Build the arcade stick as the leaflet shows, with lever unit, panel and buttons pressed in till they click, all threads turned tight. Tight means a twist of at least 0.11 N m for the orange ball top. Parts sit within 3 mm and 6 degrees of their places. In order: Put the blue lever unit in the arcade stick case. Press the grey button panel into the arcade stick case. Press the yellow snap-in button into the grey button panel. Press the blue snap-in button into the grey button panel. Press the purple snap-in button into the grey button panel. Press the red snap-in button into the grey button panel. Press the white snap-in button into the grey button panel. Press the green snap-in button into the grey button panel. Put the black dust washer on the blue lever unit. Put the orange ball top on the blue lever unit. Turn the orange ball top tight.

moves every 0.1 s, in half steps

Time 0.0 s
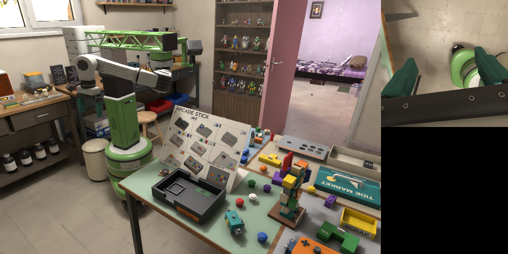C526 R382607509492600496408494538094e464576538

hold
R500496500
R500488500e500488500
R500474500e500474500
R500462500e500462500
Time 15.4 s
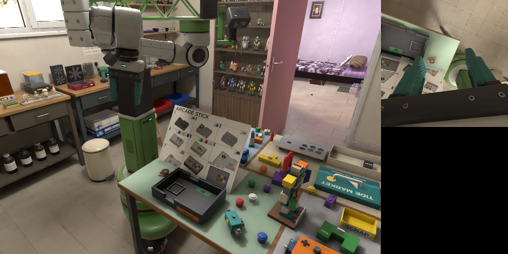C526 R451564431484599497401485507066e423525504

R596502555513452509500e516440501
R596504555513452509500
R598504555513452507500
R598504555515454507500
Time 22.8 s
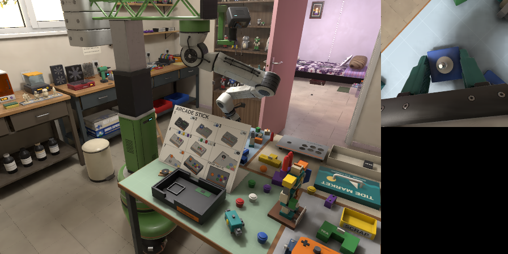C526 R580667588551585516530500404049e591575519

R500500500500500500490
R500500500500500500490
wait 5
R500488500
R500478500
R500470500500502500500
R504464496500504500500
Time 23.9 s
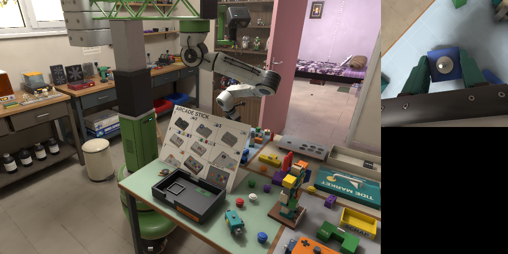C526 R580663588550585516529500404049e591573518

R519446483500514498500e505468480
R535430463502528498500e502456466
R552426448504542496500
R562432437506550494500
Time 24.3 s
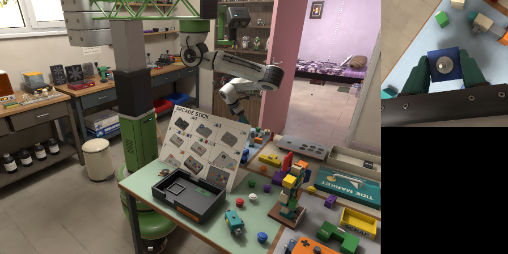C526 R586650582554584507511501401049e591566511

R565434433507552491500e482470437
R567432431507554489500e482468443
R561432427507554487500e480470443
R555434424509552487500e474472440
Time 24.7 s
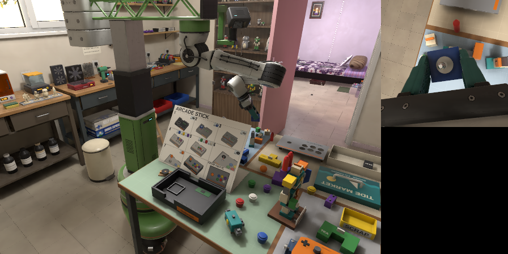C526 R600637567559580490473507404049e587560498

R544434419513550489500
R532436414516550493500
R515438407518548497500
R501444404518546501500
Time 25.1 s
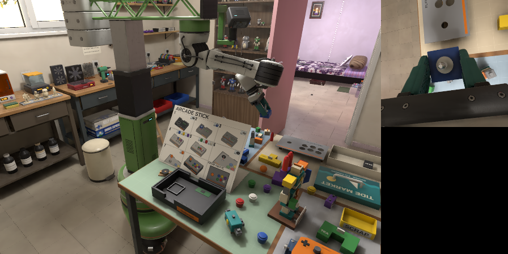C526 R607623549557579478442519421049e577554482

R487448403518542505500e420470415
R475452404519540509500
R467456404519540511500
R463458402517540513500
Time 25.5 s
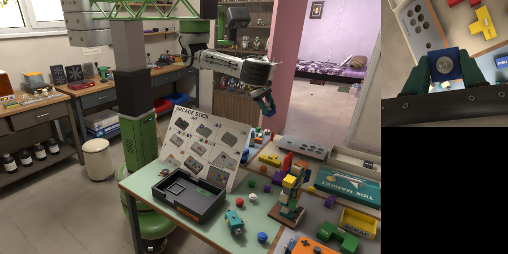C526 R602613529545585473420525445049e558549465

R461460403517540515500
R461460403515540513500
R461458405513540513500e401470459
R461458405511540513500
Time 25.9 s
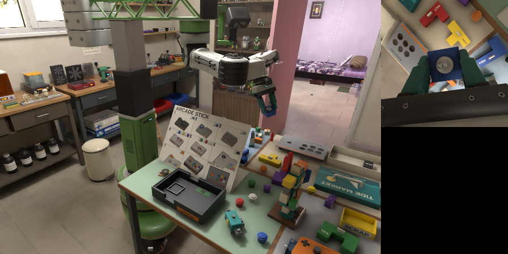C526 R594605509528592473406521473049e536545453

R461458403509540513500
R461458403507542514500
R463456402505542514500
R461458405503542514500
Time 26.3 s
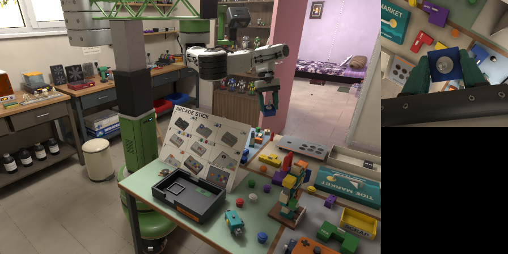C526 R586596488511596473401512503049e518539450

R457460405501540514500e436442499
R451466405499536512500e434440503
R439478408499526510500e426462505
R428494417499516508500
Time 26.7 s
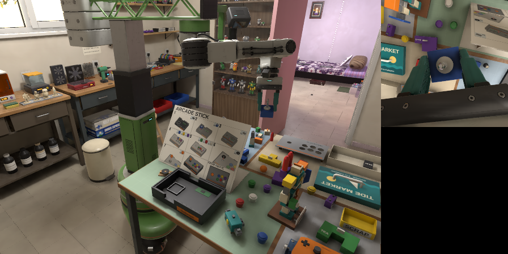C526 R576589469495596473404504528049e504530450

R419514432498502504500
R414532448498488502500
R411548466498474498500
R414558478498466496500
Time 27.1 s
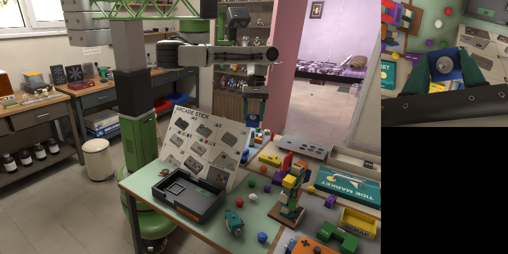C526 R558596457496596471402502522049e481532453

R415562486500464496500
R415562488498462496500
R415564490496462496500
R415564490496460494500
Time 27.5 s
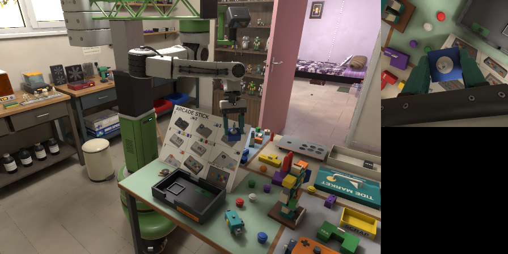C526 R540609454507595470400505495049e455541464

R415564490496460494500
R415562490494462496500e391544602
R417562490492462497500e405536605
R417564488490462497500e421518602
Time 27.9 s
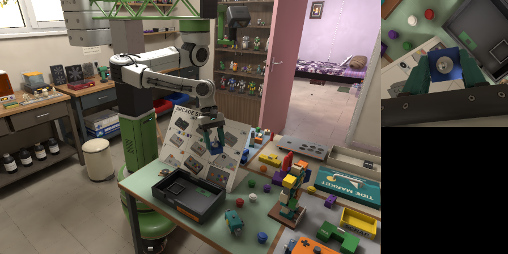C526 R523623452519593469406508467049e433549484

R413564488490462497500e435500597
R413562490490462495500e446494592
R415562490488462495500e459492579
R417562490486462495500e472486560
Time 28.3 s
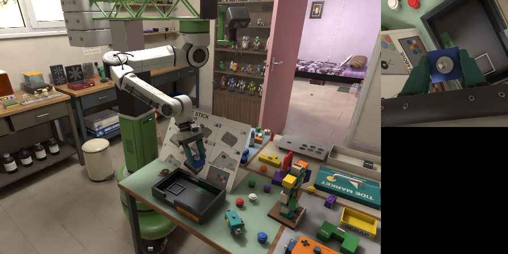C526 R505636449530590469419507442049e421548503

R423556489486466497500e481484541
R429552491486470497500e488496531
R441540492488476499500e488512533
R455530493490482499500e487526539
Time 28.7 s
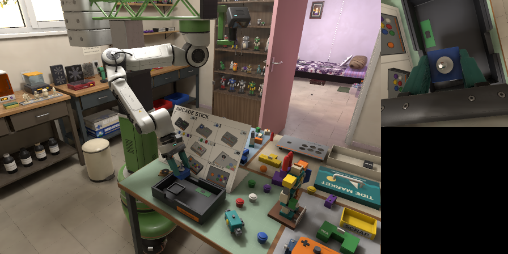C526 R491647448539586468433503426049e418548511

R470520494492488499500e492534533
R480514497494490498500e494530528
R488508499e497520518
hold
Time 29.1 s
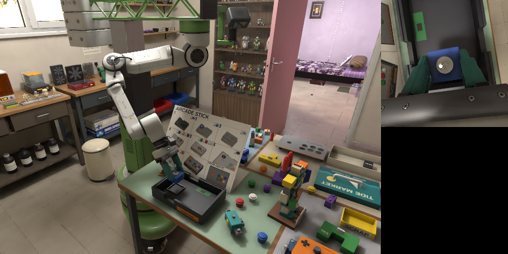C526 R486651447542585467439500421049e417553517

hold
hold
hold
R500516500
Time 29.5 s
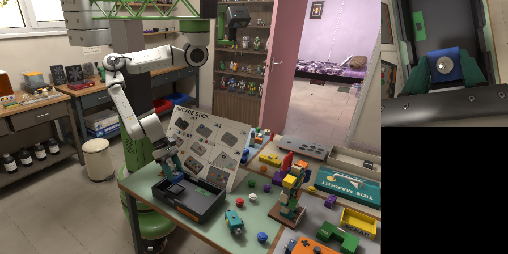C526 R486651447542585467439500421049e417554517

R500534500
R500544502
R500544502502500502500
R500534500
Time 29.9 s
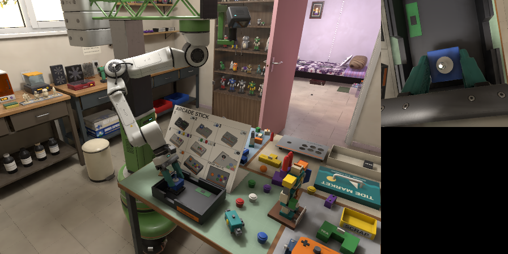C526 R486660447542585468439500421049e418560516

R500524500
R498516502
R500512500
R500506500
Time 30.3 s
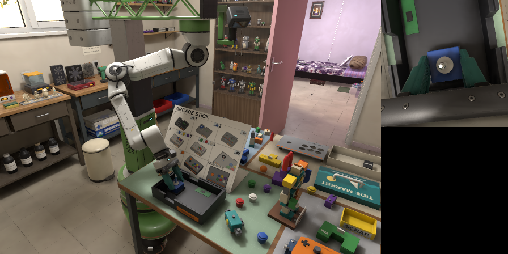C526 R486664447542585468439500421049e419563515

hold
hold
hold
R500504500
R500510500
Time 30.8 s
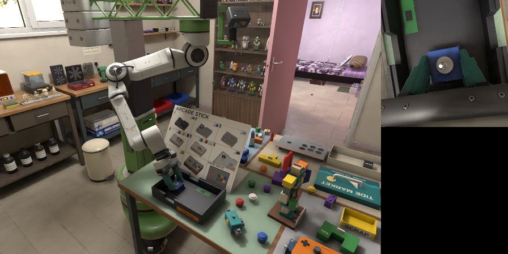C526 R486664447542585468439500421049e419563515

R500514500
R500518500
R500520500
R500522500
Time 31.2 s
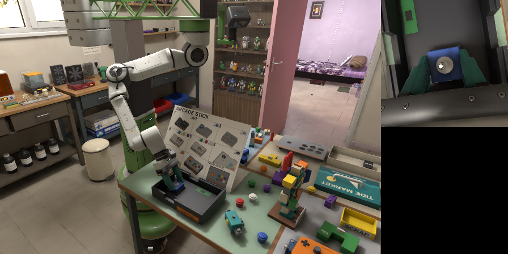C526 R486665447542585468439500421049e419565516

hold
R500520500
R500514500
R500506500
R500500500
R500494500
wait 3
R500496500
R500500500500500500510
R500502500500500500509
hold
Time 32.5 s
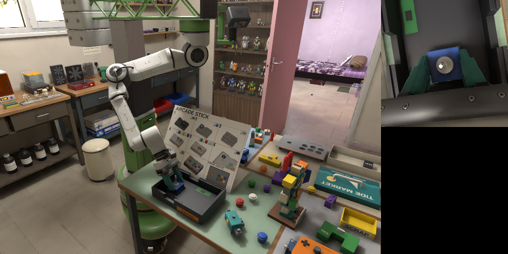C526 R486665447542585468439500421049e419564516

hold
hold
hold
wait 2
R500488500
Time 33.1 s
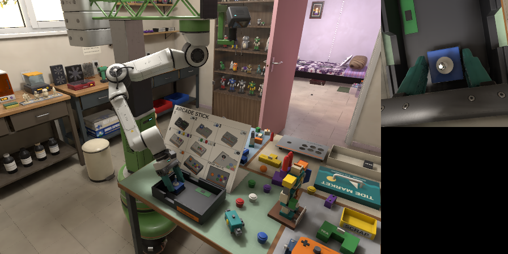C526 R486665447542585468439500421058e419565516

R500472500500500500472
R500450500
R502430500502500502500e490438497
R514412503502500504500e495414482
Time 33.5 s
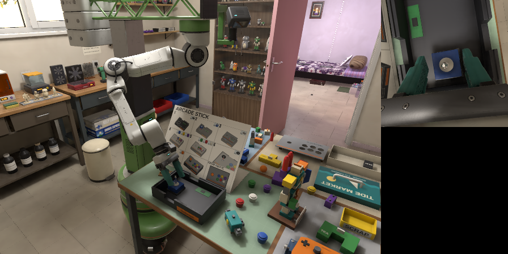C526 R486655447542585468439500421058e418556515

R528400504504500504500
R544400505504500506500
R554404504504500506500
R561406506504500506500
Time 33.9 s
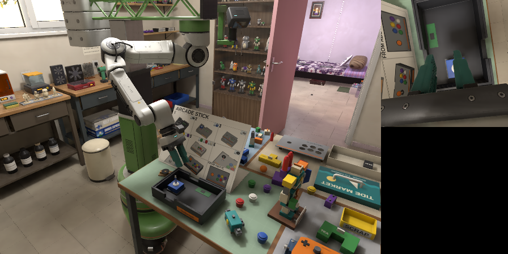C526 R494635448538587470438500421030e420534507

R561406506504502506500
R565410507504502506500e532430468
R571416507506502504500e526460472
R579426508506500504500e529474462
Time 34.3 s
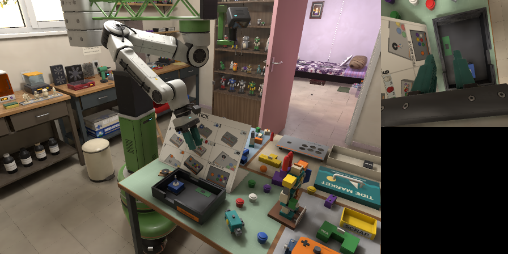C526 R508616449534590473437500422030e427519500

R587434508504500506500e534488447
R597446509504500506500e549488430
R601458511504502506500e560500418
R607470510504502506500e572510409
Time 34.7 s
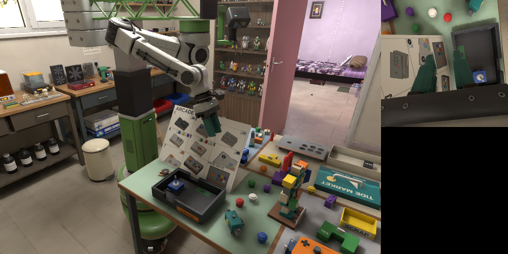C526 R527604451530592476437500422030e437517486

R609480510504502504500
R609490510504500504500
R609496512504500506500
R609500516504502506500
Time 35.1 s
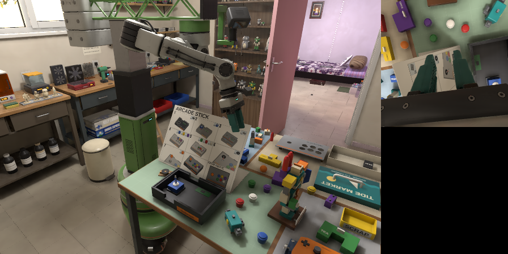C526 R550602453527594478436500423030e457517467

R610500518504502506500
R608500524504502506500
R607500533504500504500
R603500539504500504500
